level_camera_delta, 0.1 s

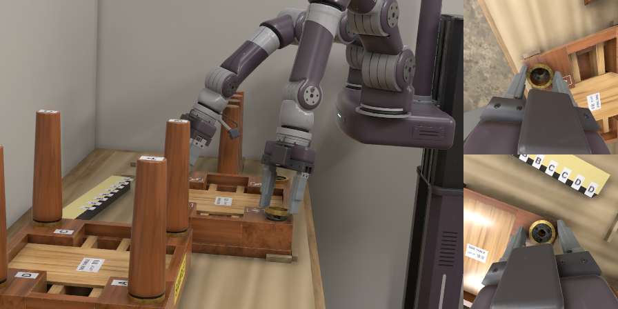R -101 444 1777, -42 88 -22, -45 1 89, 66. L 122 437 1475, -15 96 -23, -84 0 55, 54. Base. Camera 1391, 1 22 97, 100 -6 0

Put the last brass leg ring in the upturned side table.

R500487500 L501494500498500500490 B500500500
